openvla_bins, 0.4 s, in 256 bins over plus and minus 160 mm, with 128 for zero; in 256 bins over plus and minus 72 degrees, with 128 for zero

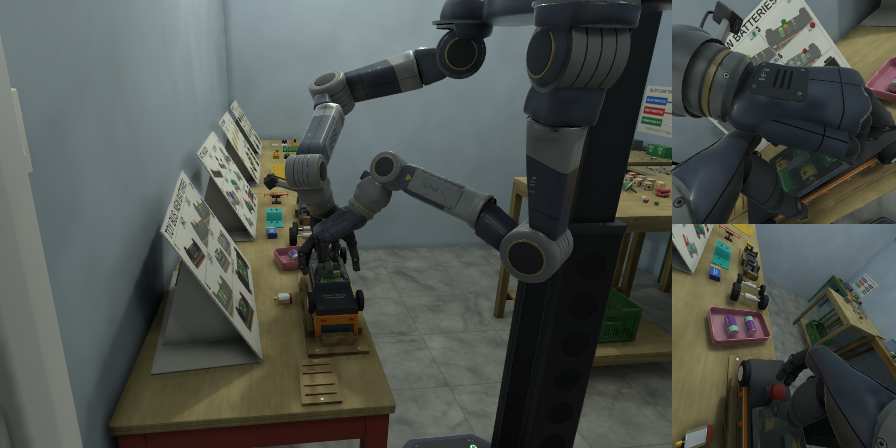R -25 59 1082, -2 94 33, 44 -29 85, 28, tips 14 25 124, 24 68 125, 6 68 125, -10 40 62, -22 40 56. L -11 89 993, -2 94 34, 99 -2 12, 92, tips 15 7 124, 24 -100 125, 7 -100 125, -10 -41 64, -21 -39 58. Base. Camera 530, 2 -94 -34

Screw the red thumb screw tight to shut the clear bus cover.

128 128 128 128 125 127 74 128 128 128 128 128 128 128 128 128 128 128 130 128 127 129 141 124 67 127 137 131 240 128 127 128 128 128 128 128 128 128 128 128 129 128 129 129 128 128 128
